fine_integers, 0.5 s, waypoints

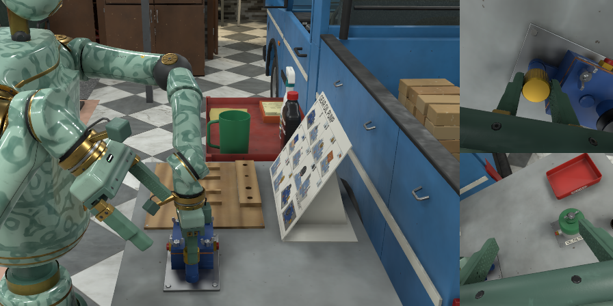R 352 -431 345, 68 -2 -73, -15 -98 -12, 110. L 394 -121 71, 2 -1 -100, -17 99 -1, 34. Base. Camera 438 -1152 763, 3 91 -40, 100 -3 1
35193,-43128,34469,-28613,2866,-11287,11000,39441,-12086,7055,-2648,31157,-186,3443,0,0,0

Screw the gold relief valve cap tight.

35200,-43078,34487,-28616,2861,-11294,11000,39499,-11915,7012,3746,30974,71,0,6,-2,1
